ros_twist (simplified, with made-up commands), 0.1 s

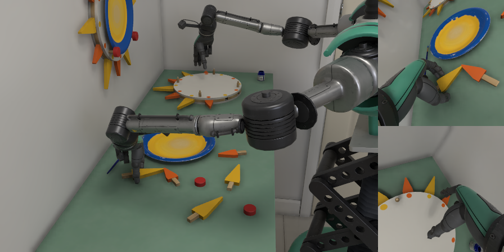R 707 -261 82, -13 14 -98, 65 -74 -20, 96, tips 15 -13 123, 24 105 124, 6 106 125, -10 41 66, -21 39 60. L 561 424 15, 0 0 -100, -52 86 0, 50, tips 15 -14 125, 24 -79 126, 7 -79 125, -10 -41 66, -21 -39 59. Base. Camera 18 1131 603, 42 -78 -46, -89 -46 -3

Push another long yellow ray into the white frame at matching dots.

right_twist: {linear: {x: 0.000, y: 0.000, z: 0.000}, angular: {x: 0.00, y: 0.00, z: 0.00}}
right_gripper: {position: 0.096}
right_thumb: {thumb_x: 0.000, thumb_y: 0.000, thumb_z: 0.000}
right_index: {index_x: 0.000, index_y: 0.000, index_z: 0.000}
right_middle: {middle_x: 0.000, middle_y: 0.000, middle_z: 0.000}
right_ring: {ring_x: 0.000, ring_y: 0.000, ring_z: 0.000}
right_little: {little_x: 0.000, little_y: 0.000, little_z: 0.000}
left_twist: {linear: {x: 0.000, y: 0.000, z: 0.000}, angular: {x: 0.00, y: 0.00, z: 0.00}}
left_gripper: {position: 0.043}
left_thumb: {thumb_x: -0.001, thumb_y: -0.082, thumb_z: 0.000}
left_index: {index_x: 0.000, index_y: 0.058, index_z: 0.000}
left_middle: {middle_x: 0.000, middle_y: 0.059, middle_z: -0.003}
left_ring: {ring_x: 0.000, ring_y: 0.000, ring_z: 0.000}
left_little: {little_x: 0.000, little_y: 0.000, little_z: 0.000}
cmd_vel: {linear: {x: 0.000, y: 0.000}, angular: {z: 0.00}}
